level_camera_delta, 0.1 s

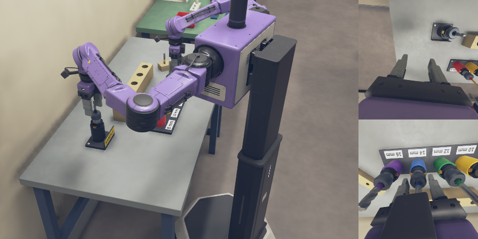R -6 977 1746, 0 100 0, -11 0 -99, 52. L -297 853 1212, 0 100 0, 36 0 93, 55. Base. Camera 1125, 1 60 80, 100 -1 0

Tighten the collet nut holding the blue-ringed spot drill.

R500504500500447500500 L500499500 B500500500
